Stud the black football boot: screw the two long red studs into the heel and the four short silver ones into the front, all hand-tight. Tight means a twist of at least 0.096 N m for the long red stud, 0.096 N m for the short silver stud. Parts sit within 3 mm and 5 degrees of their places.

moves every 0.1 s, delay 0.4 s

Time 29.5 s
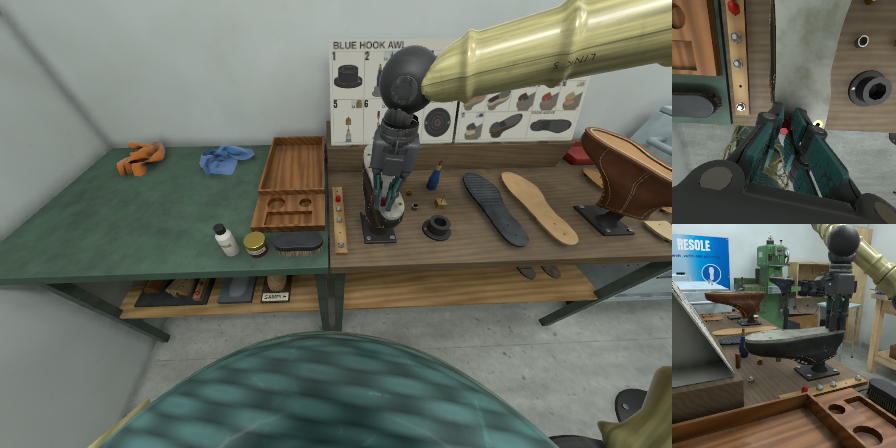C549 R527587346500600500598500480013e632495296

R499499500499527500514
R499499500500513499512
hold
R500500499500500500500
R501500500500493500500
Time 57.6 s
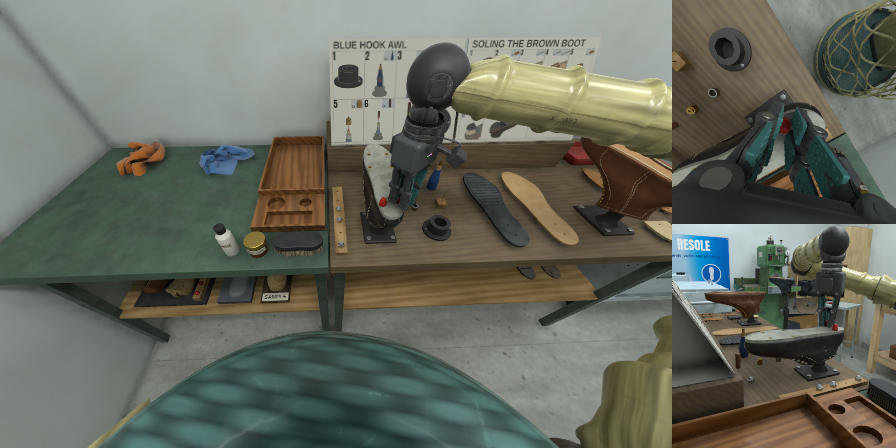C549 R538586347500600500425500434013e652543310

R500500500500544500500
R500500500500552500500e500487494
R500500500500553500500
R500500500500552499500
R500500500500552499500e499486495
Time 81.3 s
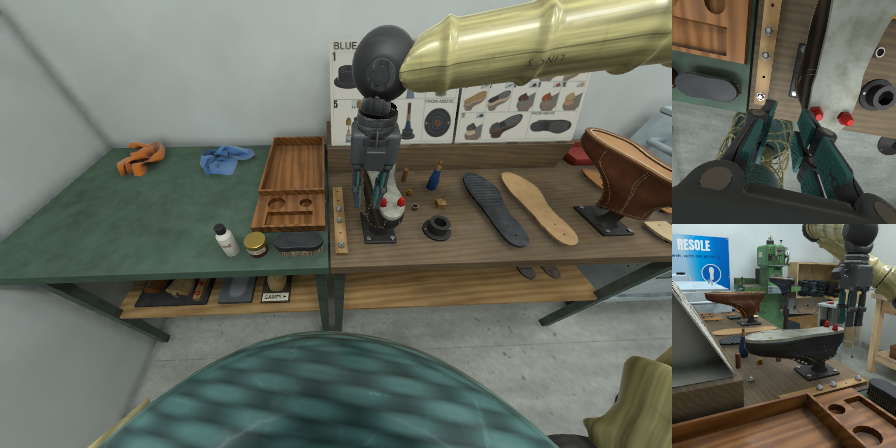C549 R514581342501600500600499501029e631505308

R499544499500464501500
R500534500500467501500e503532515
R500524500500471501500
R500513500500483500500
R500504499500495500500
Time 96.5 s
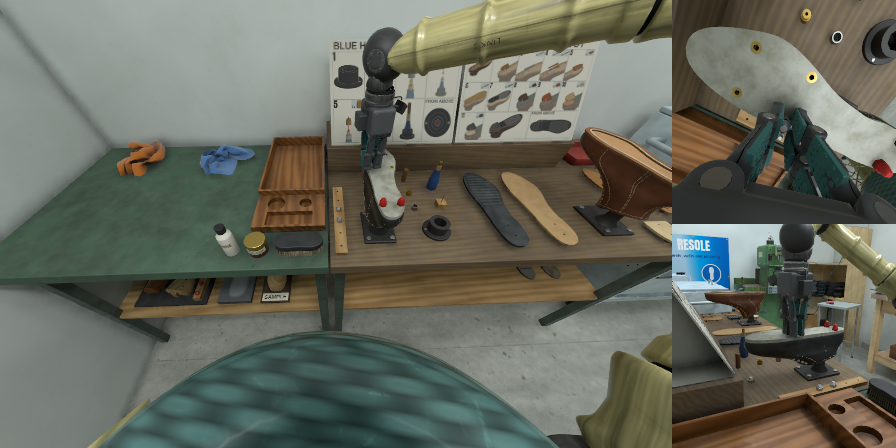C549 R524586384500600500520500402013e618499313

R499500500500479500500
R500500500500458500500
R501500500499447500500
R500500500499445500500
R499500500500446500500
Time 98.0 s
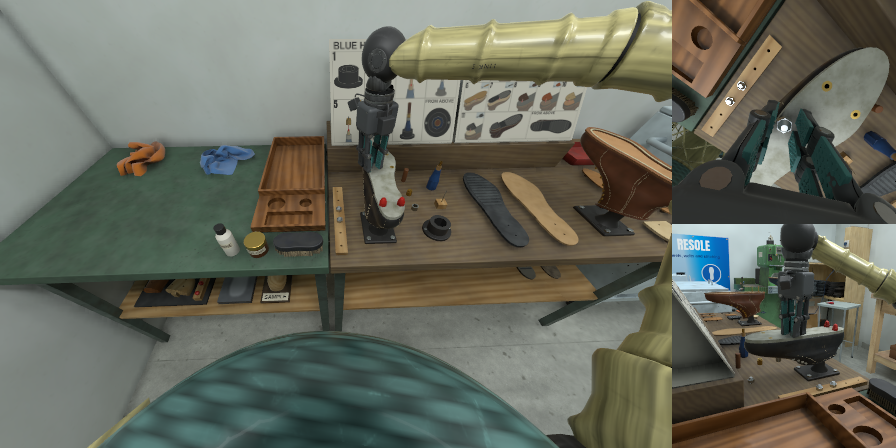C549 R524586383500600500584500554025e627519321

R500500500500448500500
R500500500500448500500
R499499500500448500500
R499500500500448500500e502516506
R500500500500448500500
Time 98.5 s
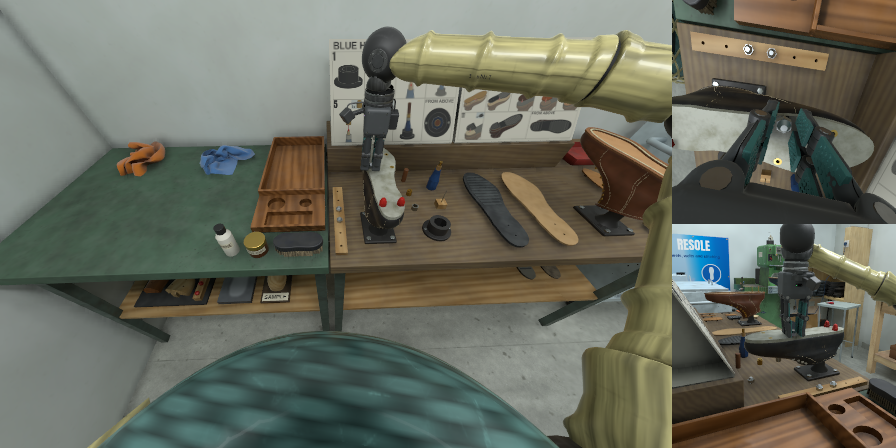C549 R524586383500600500501500600025e629529325

R500501500500448500500
R499500500500448500500
R500500499500448500500e500515505
R500500500500448500500
R500501500500449500500
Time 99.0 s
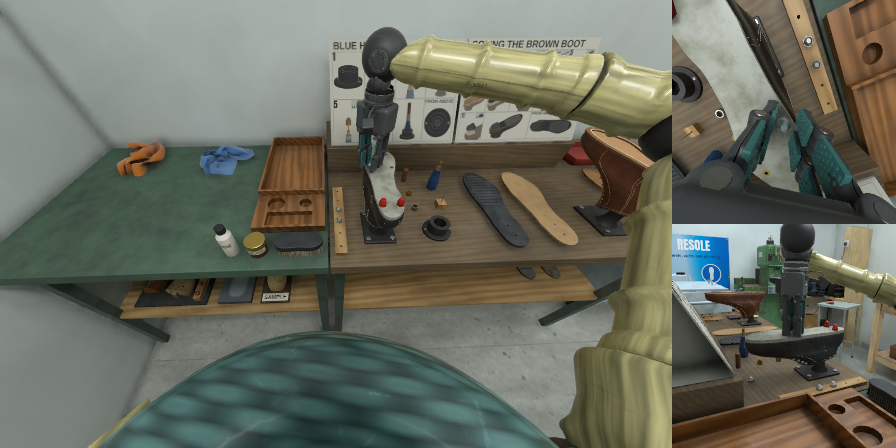C549 R524587383500600500417500555025e630537327

R499500500500457499500
R499500499500468499500
R500499500500482500500
hold
R500500500500499500500
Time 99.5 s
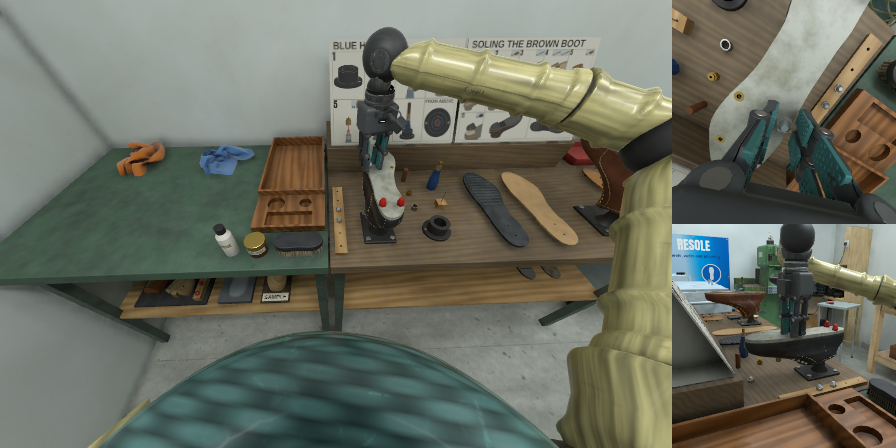C549 R524587383500600500407500462025e631544330

R499500500500500500475e499505502
Re499505502
hold
hold
hold
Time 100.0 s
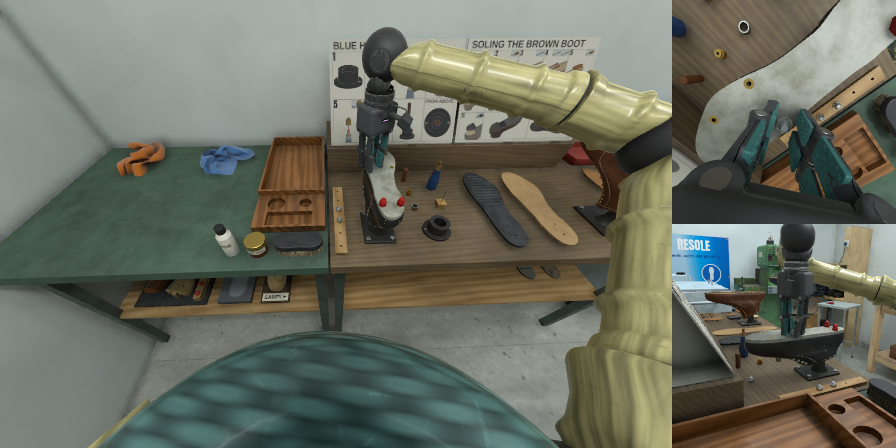C549 R524586383500600500419500442025e631546330

hold
R500500500500522500500
R500500500500544500500
R500500500500552499500
R500500500500553500500e500488496
R500500500500552500500
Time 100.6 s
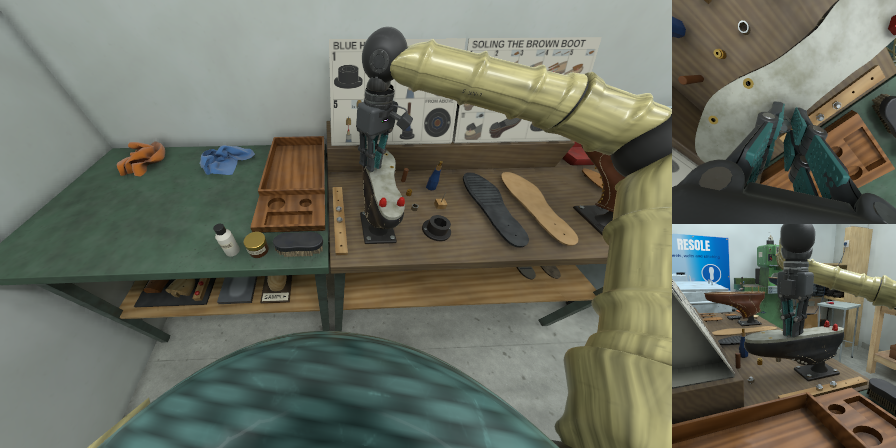C549 R524586383500600500419500442013e631547331

R500500500500552499500
R500500500500552499500e499488496
R500500500500552500500
R500500500500552500500
R500500500500552499500
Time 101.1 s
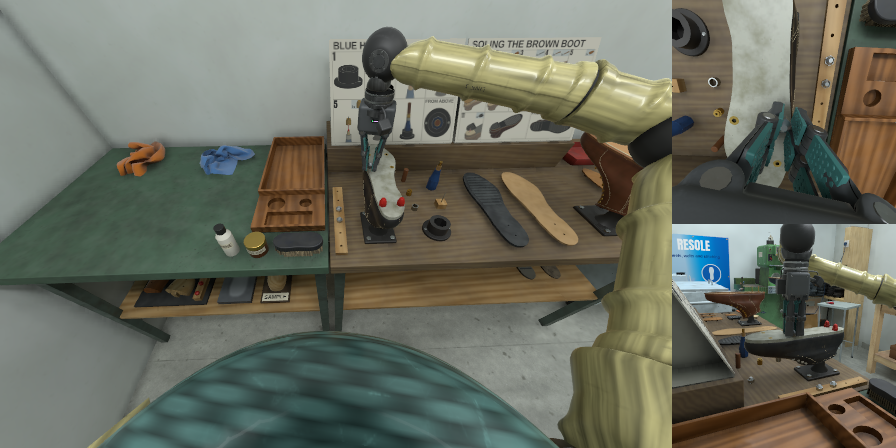C549 R524586383500600500405500530013e631540328

R500500500500552499500e498486496
R500500500500552500500
R500500500500552500500
R500500500500553499500
R500500500500553499500e496485495
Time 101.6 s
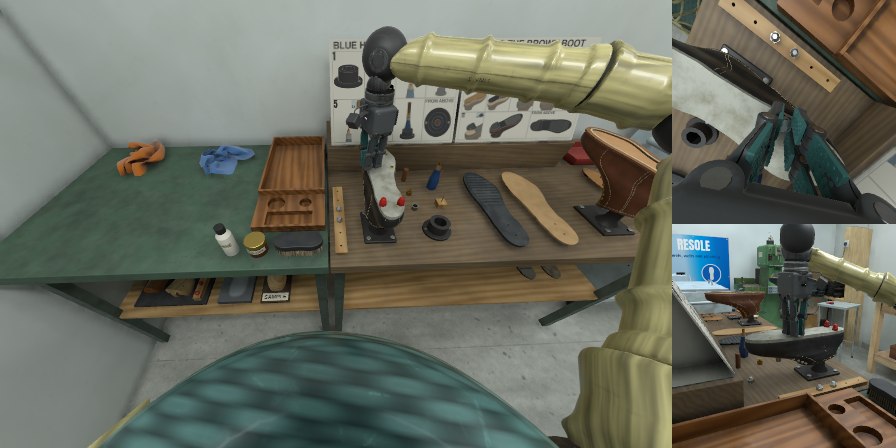C549 R524586383500600500474500596013e630532326

R500500500500552499500
R500500500500552499500
R500500500500552499500
R500500500500552499500
R500500500500552499500e493483494
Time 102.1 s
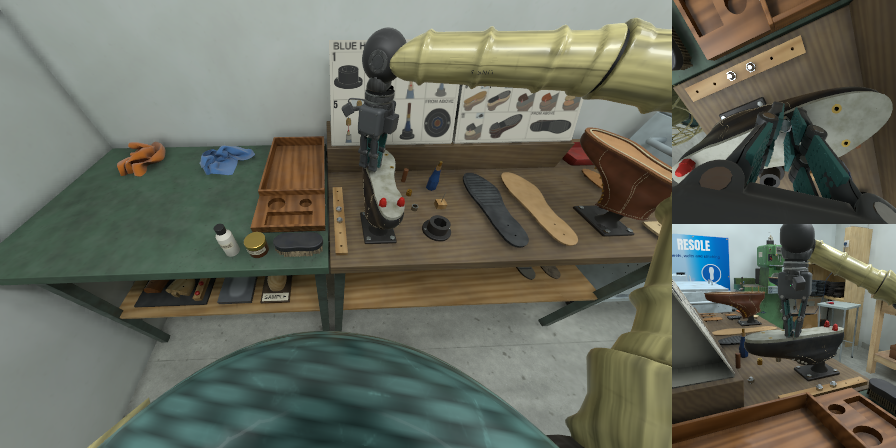C549 R524587384500600500567500574013e628524323

R500500500500552499500
R500500500500552499500
R500500500500552499500
R500500500500553499500
R500500500500553499500e488479492
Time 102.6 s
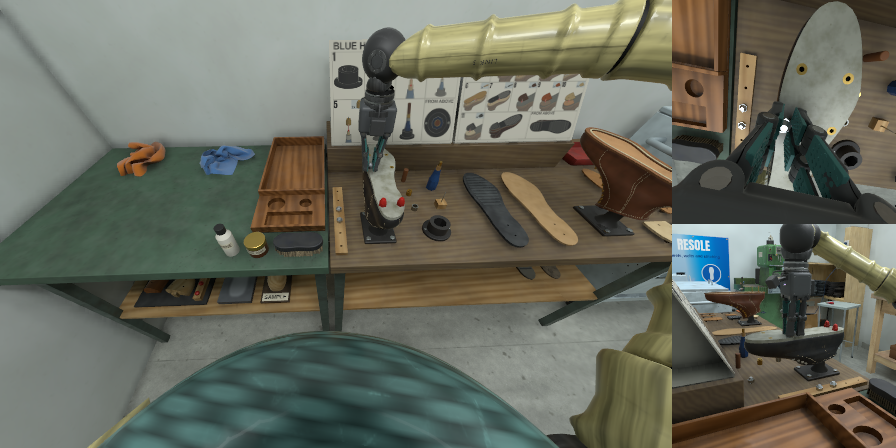C549 R524587384500600500600500494013e625514319

R500500500500545499500
R500500500500533499514
R500500500500518499512
hold
R500500500500501500500
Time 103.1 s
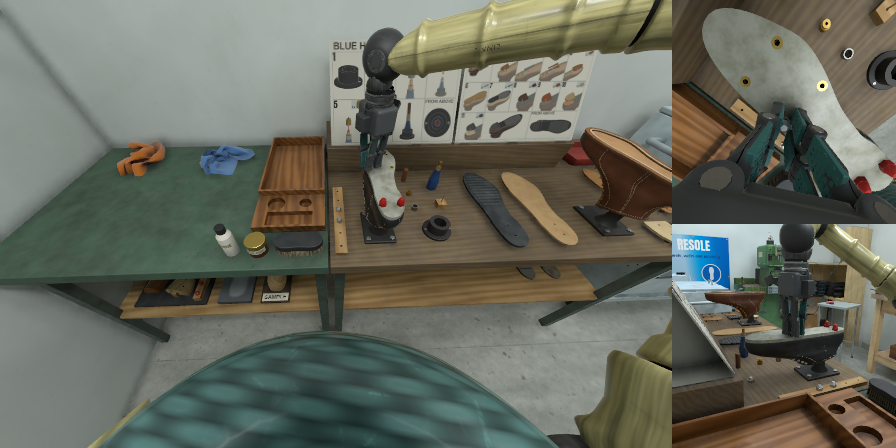C549 R524587384500600500540501408013e620503315

R499500500500497500500
R499500500500478500500
R500500500500457500500
R501500500499448500500
R500500500500446500500e513525510
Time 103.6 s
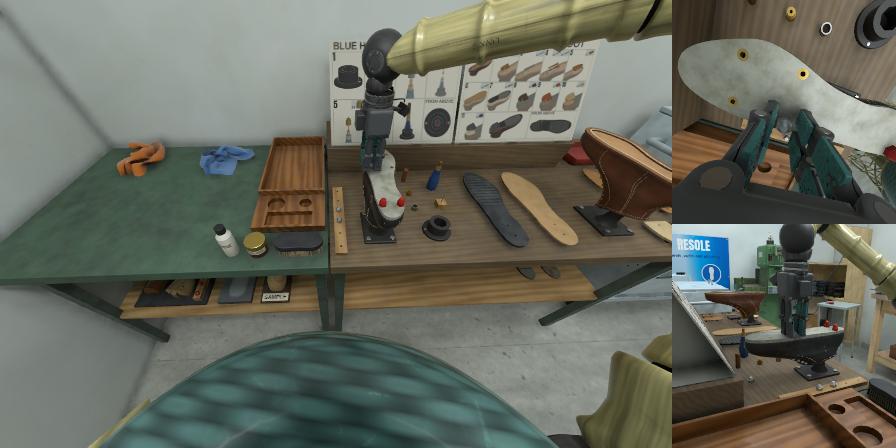C549 R524587383500600500509500400025e617498313

R499500500500446500500
R500500500500447500500
R500500500500448500500
R499500499500448500500
R499501500499448500500e507522509
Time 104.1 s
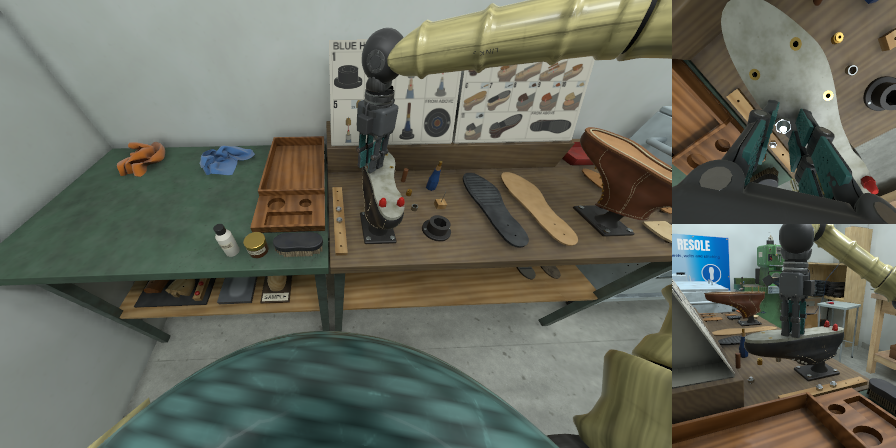C549 R524587383500600500567500425025e622508317

R500500500499448500500
R500500500500448500500
R499500499500448500500
R499500500500448500500
R500500501499448500500e505519506
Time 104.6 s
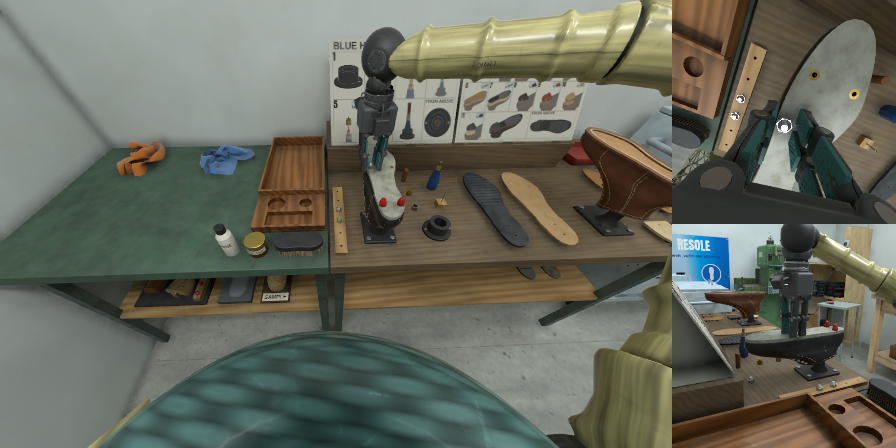C549 R523587383500600500596500526025e626519321

R500500500499448500500
R500501500500448500500
R499500500500448500500
R500500499500448500500e503516505
R500500500500448500500
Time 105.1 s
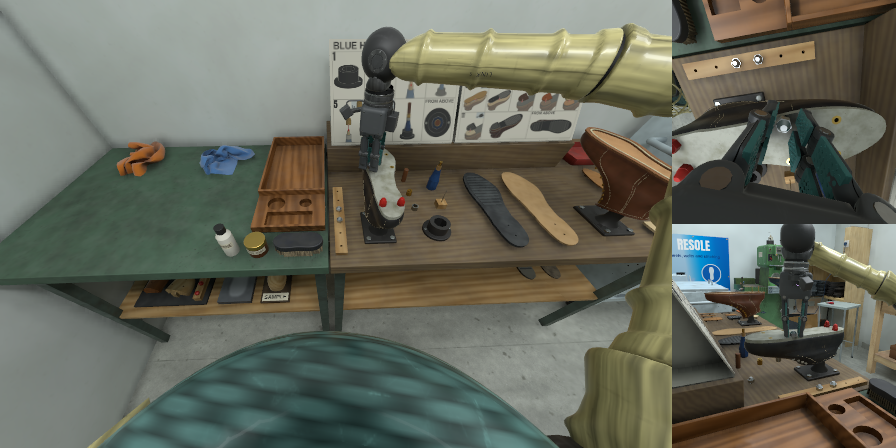C549 R524586383500600500530500595025e629528324

R500500500499448500500
R499500500499448500500
R499500500500448500500e501515505
R500500500500448500500
R500500500500448500500
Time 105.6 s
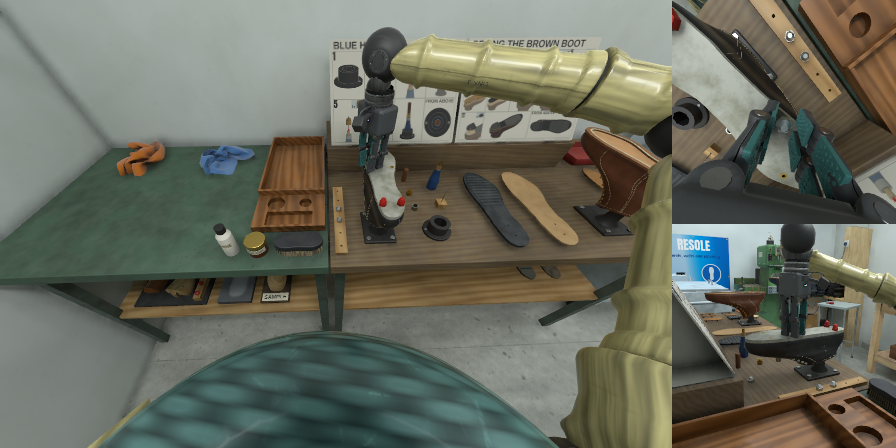C549 R524587383500600500444500583025e630536327

R499500500500449500500
R499500499500456500500e500513504
R500500500500466500500
R500500500500480500500
hold
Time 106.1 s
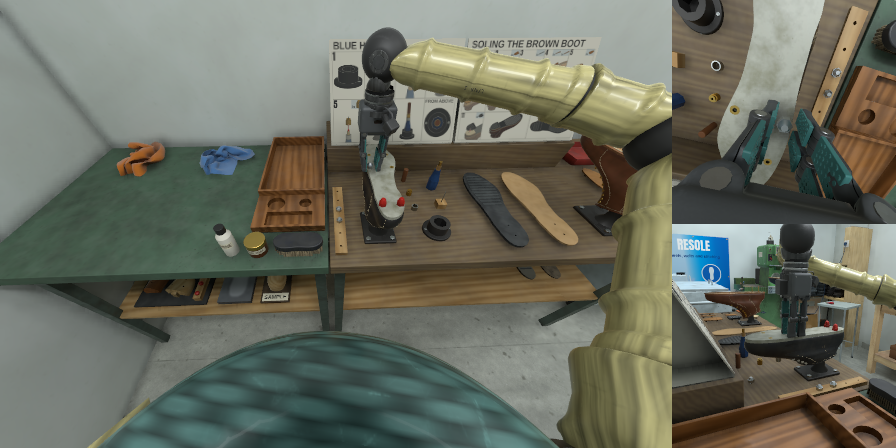C549 R524587383500600500401500488025e631543329

hold
R500500500500500500475
hold
hold
hold
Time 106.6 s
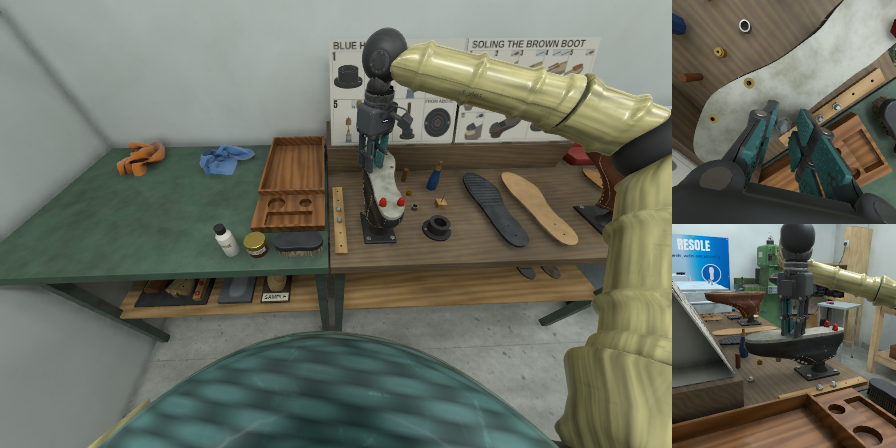C549 R524587383500600500420500440025e631547331

hold
hold
R500499500500523500500
R500500500500545500500
R500500500500552500500e499489497
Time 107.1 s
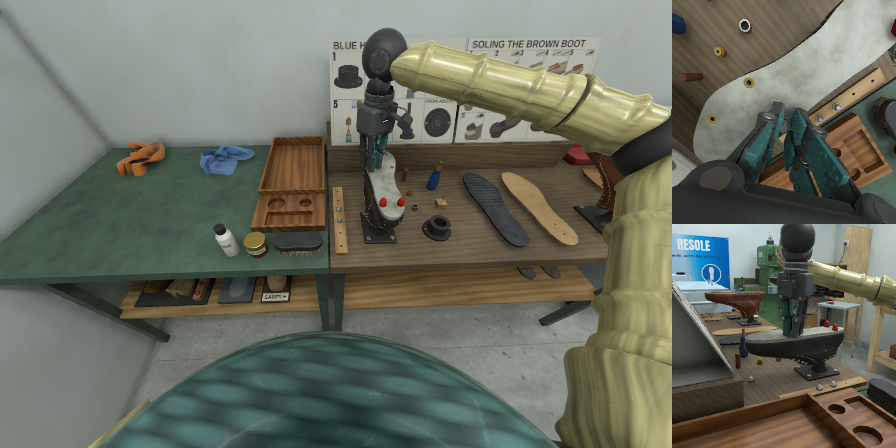C549 R524587383500600500420500440013e631547330

R500500500500552500500
R500500500500552500500
R500500500500552499500e500488496
R500500500500552499500
R500500500500552500500
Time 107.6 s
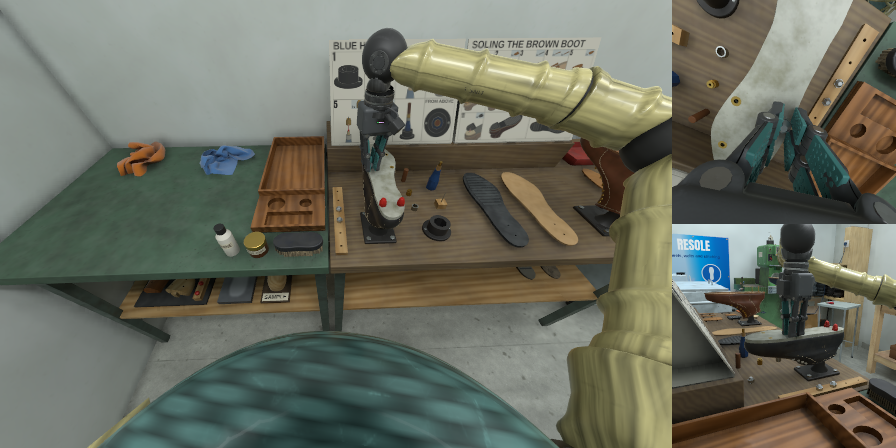C549 R524587383500600500401500489013e631544329

R500500500500552500500e499486495
R500500500500552499500
R500500500500552499500e498487496
R500500500500552500500
R500500500500553500500
